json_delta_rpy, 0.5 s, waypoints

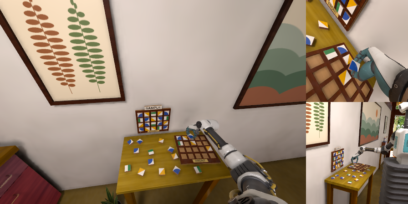R 457 -568 66, 0 0 -100, 100 9 0, 33, tips 15 24 124, 23 71 126, 7 72 125, -10 42 56, -22 41 51. Base. Camera 72 -45 730, 77 -37 -52, -43 -90 0

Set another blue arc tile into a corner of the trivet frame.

{"arm": {"position": {"x": -28.2, "y": -92.0, "z": -9.3}, "rotation": {"roll": 0.0, "pitch": 0.2, "yaw": -22.5}, "grip": 0.19, "thumb": {"thumb_x": 1.0, "thumb_y": 14.1, "thumb_z": -3.0}, "index": {"index_x": -0.8, "index_y": -7.6, "index_z": -1.4}, "middle": {"middle_x": -0.6, "middle_y": -5.7, "middle_z": -1.7}, "ring": {"ring_x": -0.1, "ring_y": -0.2, "ring_z": 0.0}, "little": {"little_x": 0.4, "little_y": 0.0, "little_z": -0.1}}, "base": {"forward": -0.3, "left": 0.2, "turn_left": 0.0}}
